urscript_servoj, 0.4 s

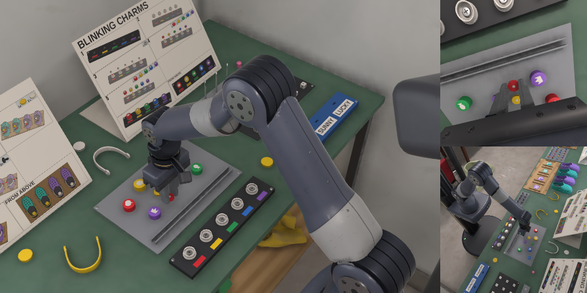R joints 3 51 77 0 53 -3, 569 -23 842, -1 0 -100, 0 100 0, 20. Torso joints 490. Base. Camera -52 570 1874, 43 -55 -71, -79 -62 0
servoj([0.0473, 0.8915, 1.3425, 0.0052, 0.9187, -0.0465])
rq_move(208)
set_torso([0.490])
set_base([0.000, 0.000, 0.0000])

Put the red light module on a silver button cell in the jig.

servoj([-0.0275, 0.7597, 1.5632, 0.0069, 0.8315, 0.0266])
rq_move(222)
set_base([0.000, 0.000, 0.0002])
